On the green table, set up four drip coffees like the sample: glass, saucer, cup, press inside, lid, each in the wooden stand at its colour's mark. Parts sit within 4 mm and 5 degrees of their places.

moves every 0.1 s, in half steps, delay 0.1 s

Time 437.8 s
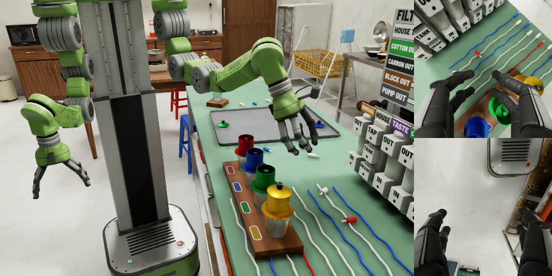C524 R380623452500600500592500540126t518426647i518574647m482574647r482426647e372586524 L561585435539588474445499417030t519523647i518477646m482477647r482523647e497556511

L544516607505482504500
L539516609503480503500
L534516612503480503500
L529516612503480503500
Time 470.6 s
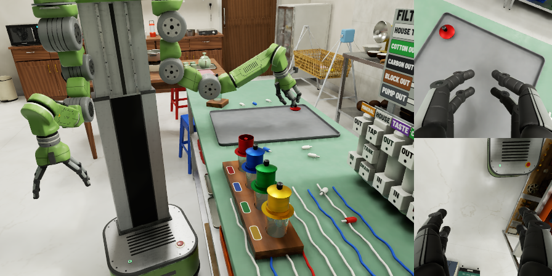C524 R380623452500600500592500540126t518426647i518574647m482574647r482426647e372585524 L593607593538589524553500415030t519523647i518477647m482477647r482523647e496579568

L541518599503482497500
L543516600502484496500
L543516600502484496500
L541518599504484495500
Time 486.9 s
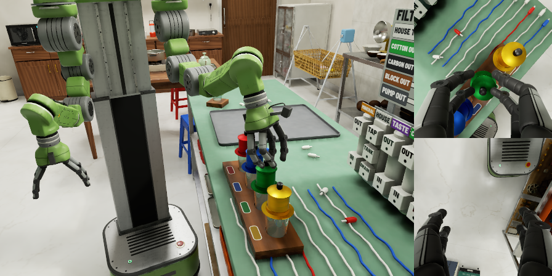C524 R380623452500600500592500540126t518426647i518574647m482574647r482426647e372585525 L538592428526594477433500425030t519523647i518477647m482477647r482523647e490557509

Lm500510500r500490500
Lm500510499r500491499
Lr500492499
Lm500512497r500488497
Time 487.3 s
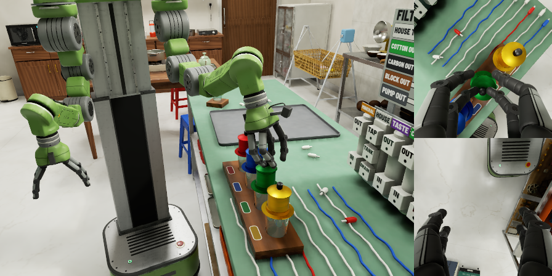C524 R380623452500600500592500540126t518426647i518574647m482574647r482426647e372585525 L538592428526594477433500425030t519523647i518477647m482486648r482514648e490557509

Lm500514496r500486496
Lr500487496
hold
hold
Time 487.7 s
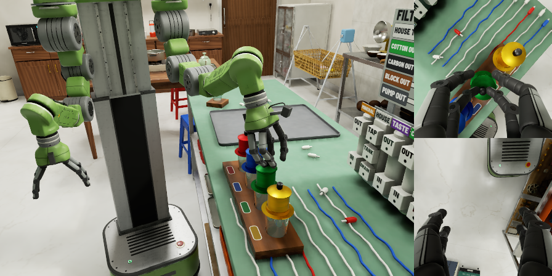C524 R380623452500600500592500540126t518426647i518574647m482574647r482426647e372585525 L538592428526594477433500425030t519523647i518477647m482487649r482513649e490557509

L498500504
L498500506
L498500506502500501500
L499500502504500500500
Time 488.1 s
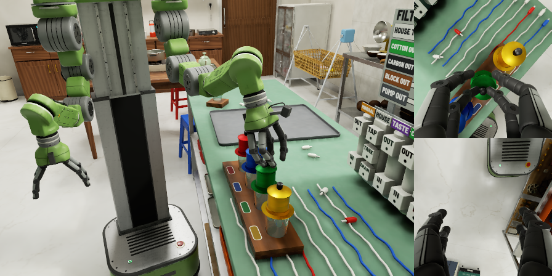C524 R380623452500600500592500540126t518426647i518574647m482574647r482426647e372585525 L538592428525594477433500425030t519523646i518477647m482487649r482514649e490558509

L501502498510500502500
L500506496514500504500
L499504497512500503500
hold
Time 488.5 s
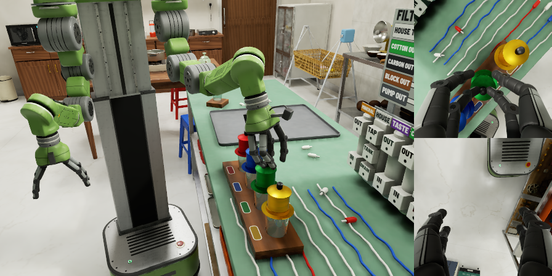C524 R380623452500600500592500540126t518426647i518574647m482574647r482426647e372585525 L538593428524596483433504426030t519523646i518477647m482488649r482514649e491554506

L499502502
hold
hold
Lm500507498r500493498
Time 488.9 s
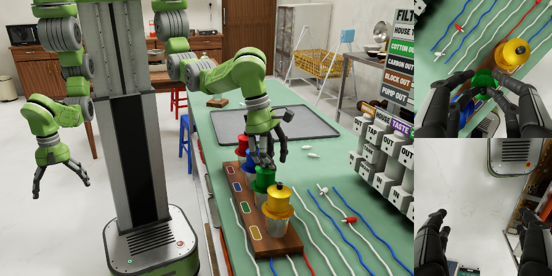C524 R380623452500600500592500540126t518426647i518574647m482574647r482426647e372585525 L538593428524596486433506426030t519523646i518477647m482488649r482514649e491552504

L499500502m500501500r500499500
Lt500501500i500499500m500499500r500501500
L501498503t500502500i500498500m500499500r500502500
Lt500503500i500497500m500498499r500503499
L499494502t500504500i500496500m500498499r500503500
L498486504t500508500i500492500m500490498r500510498
L496476505497500501500t500513500i500487500m500481498r500519498
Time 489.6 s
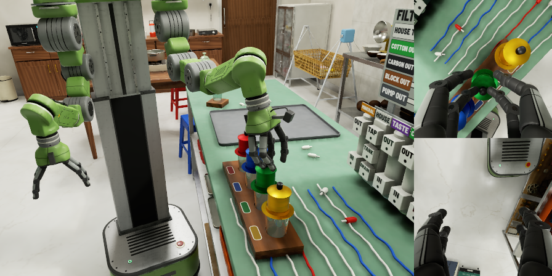C524 R380623452500600500592500540126t518426647i518574647m482574647r482426647e372585525 L538593428524596486433505426036t519526647i518474647m482485649r482517649e491552504

L489458511497502501500t500516500i500484500m500477499r500522498
L478444517499504502500t500516500i500484500m500479499r500520499
L456444532498504504500t500509500i500491499r500512499
L435454547498506504500t500502500i500497500
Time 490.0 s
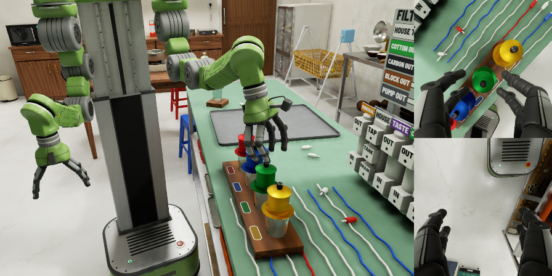C524 R380623452500600500592500540126t518426647i518574647m482574647r482426647e372585525 L536587429523596484433504426064t519541647i518461647m482466647r482535647e490550506

L422462556498508504500t500497500i500502500m500498500r500502500
L414462560498510504500
L414464560499512502500
L418462557501512503500
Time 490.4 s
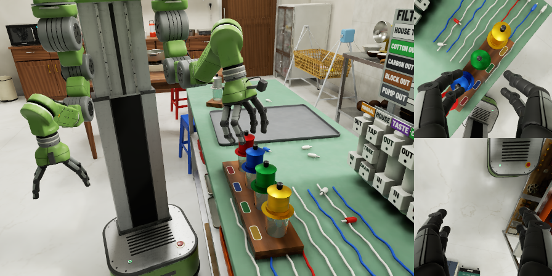C524 R380623452500600500592500540126t518426647i518574647m482574647r482426647e372585525 L523577438520596481429501430073t519545647i518456647m482457647r482543647e483552516

L432456549503510503500
L450450537503508503500
L468458524
Re500498500 L484470513502502501500e496482500
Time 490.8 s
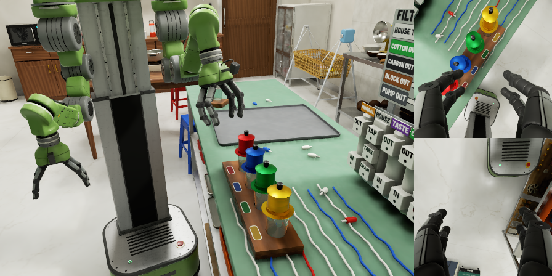C524 R380623452500600500592500540126t518426647i518574647m482574647r482426647e372585524 L507567450518596478423500436071t519544647i518457647m482457647r482543647e476549525

L493486506
hold
hold
hold
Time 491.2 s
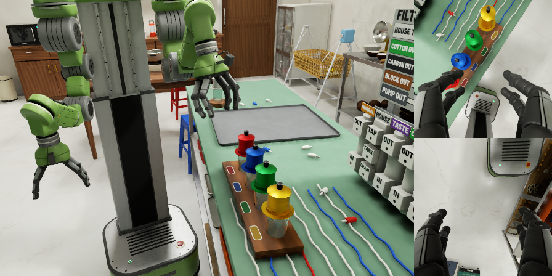C524 R380623452500600500592500540126t518426647i518574647m482574647r482426647e372584525 L504564451517596479423500437071t519544647i518457647m482457647r482543647e475547525

hold
hold
hold
hold
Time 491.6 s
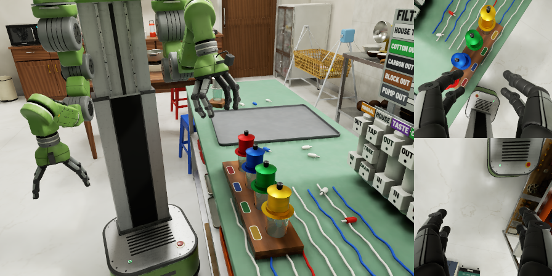C524 R380623452500600500592500540126t518426647i518574647m482574647r482426647e372584525 L504563451517596479423500437071t519544647i518457647m482457647r482543647e475547525

hold
hold
hold
hold
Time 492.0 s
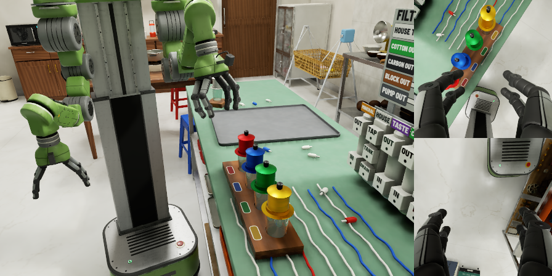C524 R380623452500600500592500540126t518426647i518574647m482574647r482426647e372584525 L504564451517596479423500437071t519544647i518457647m482457647r482543647e475547525

done
